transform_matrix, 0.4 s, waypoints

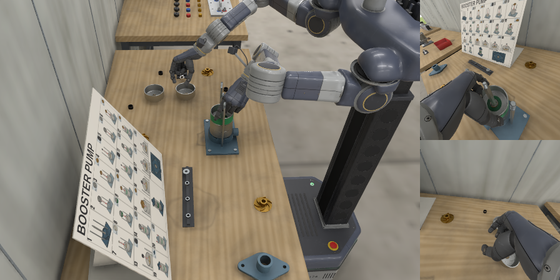R 606 -168 144, 15 36 -92, 92 -39 0, 19, tips 15 23 124, 15 71 125, 7 43 74, -10 40 66, -21 39 59. L 457 1 139, 34 -20 -92, -50 -87 0, 59, tips 15 4 124, 15 -96 125, 6 -45 62, -10 -43 56, -22 -41 51. Base. Camera 586 985 959, -6 -71 -70, -100 7 2
right matrix: 0.358 0.921 0.153 0.606 0.847 -0.390 0.362 -0.168 0.393 0.000 -0.919 0.144; gripper: 0.019; thumb: 0.015 0.023 0.124; index: 0.015 0.071 0.125; middle: 0.007 0.043 0.074; ring: -0.010 0.040 0.066; little: -0.021 0.039 0.059
left matrix: 0.796 -0.500 0.340 0.457 -0.460 -0.866 -0.197 0.001 0.393 0.000 -0.920 0.139; gripper: 0.059; thumb: 0.015 0.004 0.124; index: 0.015 -0.096 0.125; middle: 0.006 -0.045 0.062; ring: -0.010 -0.043 0.056; little: -0.022 -0.041 0.051
base: 0.000 0.000 0.000

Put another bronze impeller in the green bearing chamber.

right matrix: 0.365 0.919 0.150 0.665 0.844 -0.394 0.363 -0.096 0.393 -0.006 -0.920 0.108; index: 0.015 0.069 0.125; ring: -0.010 0.041 0.065; little: -0.022 0.039 0.059
left matrix: 0.797 -0.500 0.339 0.459 -0.461 -0.866 -0.194 0.008 0.391 -0.002 -0.920 0.222; gripper: 0.064; thumb: 0.015 0.008 0.124; index: 0.015 -0.100 0.125; middle: 0.006 -0.044 0.071; ring: -0.010 -0.040 0.062; little: -0.021 -0.038 0.056
